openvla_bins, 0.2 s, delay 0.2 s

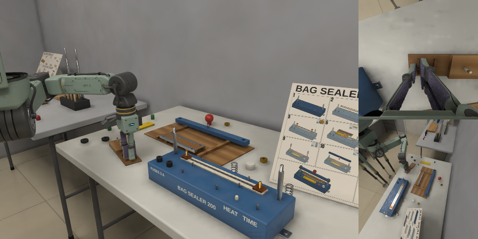R -168 118 989, 4 94 33, -48 -27 83, 9. Base. Camera 462, -4 -94 -33

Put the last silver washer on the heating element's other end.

127 116 124 128 128 128 1 128 128 128
